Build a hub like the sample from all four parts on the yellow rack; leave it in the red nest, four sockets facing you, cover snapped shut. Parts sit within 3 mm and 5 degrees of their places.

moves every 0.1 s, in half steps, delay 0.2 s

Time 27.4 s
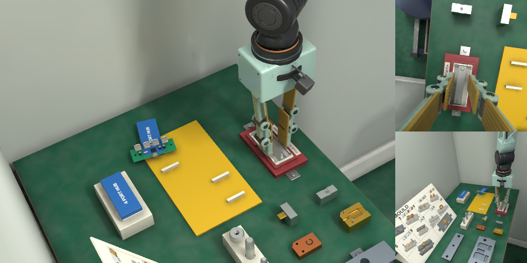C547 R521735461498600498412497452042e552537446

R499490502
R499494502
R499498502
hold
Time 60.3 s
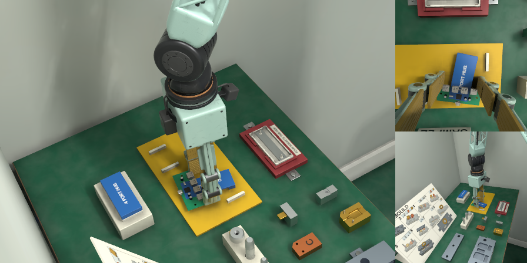C547 R486741442502600497535496406072e532549428

hold
hold
R496500495
R496500495
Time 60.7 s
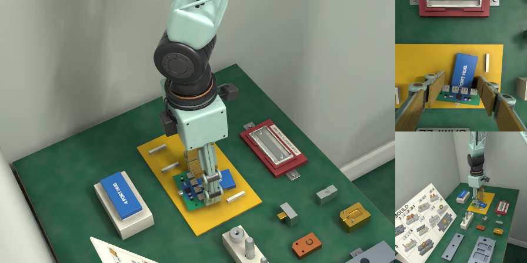C547 R486741442503600498536497407072e532549428

R496500495499504502500
R496500492498504503500
R494500491496504502500
R494500488494506501500
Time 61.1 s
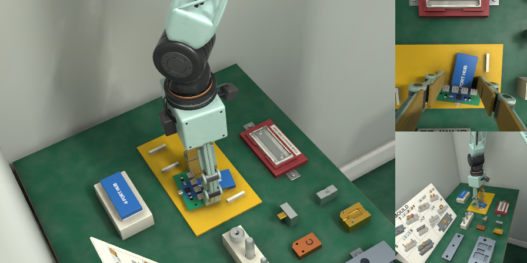C547 R486741442503600498535497406072e532549428

R493500485494506501500
R493500480495508504500
R491500478
R491500476493510502500
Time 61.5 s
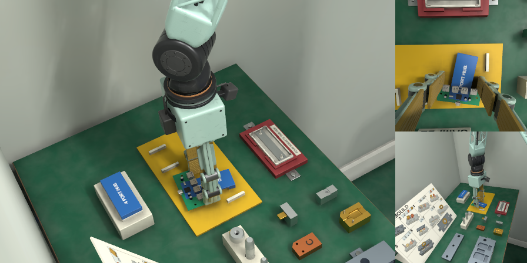C547 R485741442502600497534496406072e532549429

R489500475490512503500
R489500472489514505500
hold
R487500471489516505500
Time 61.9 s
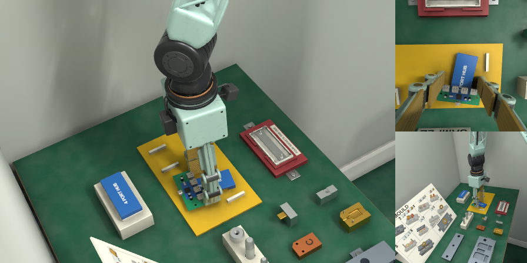C547 R486741442502600497534496406072e532549428

hold
hold
hold
hold
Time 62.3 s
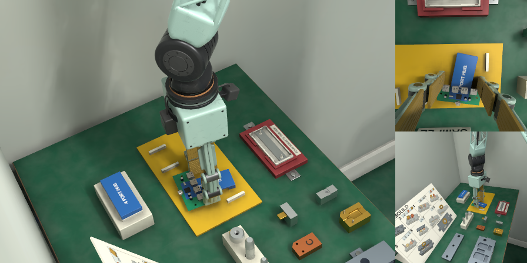C547 R486741442502600497534496406072e532549428

hold
hold
hold
hold
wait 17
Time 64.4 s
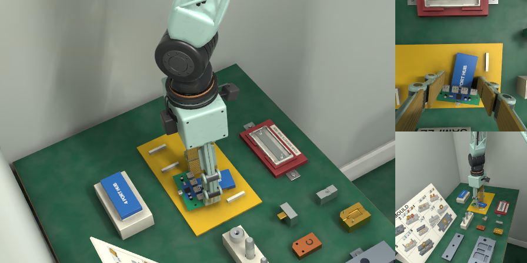C547 R486741442502600497534496406073e532549428

hold
hold
hold
hold
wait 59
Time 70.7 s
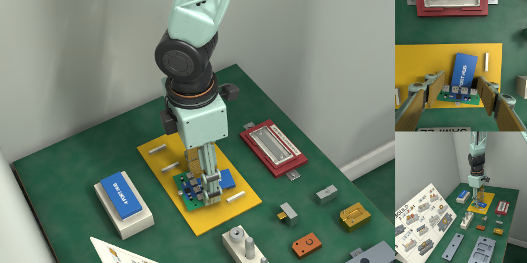C547 R486741442502600496534496406073e532549428

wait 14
R484502471
hold
R483502475491512506500
R482502477491510506500
R478502479492510507500
R474502481492508507500
R471502481492506507500
